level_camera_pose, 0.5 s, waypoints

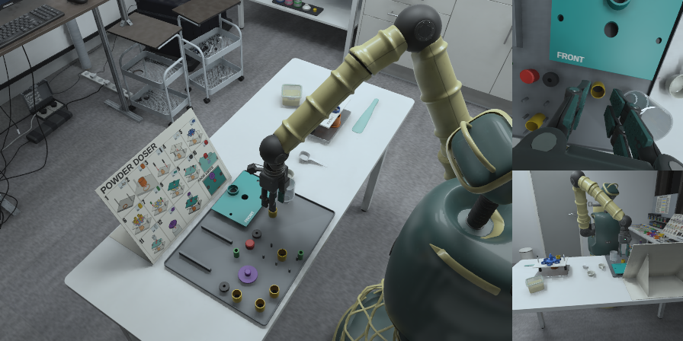R 44 1100 853, 0 100 0, 61 0 79, 35. Base. Camera 1185, -1 75 67, 100 1 0
R511775463500600500561500579035 B500500500

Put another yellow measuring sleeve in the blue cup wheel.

R511787463500600500561500579035
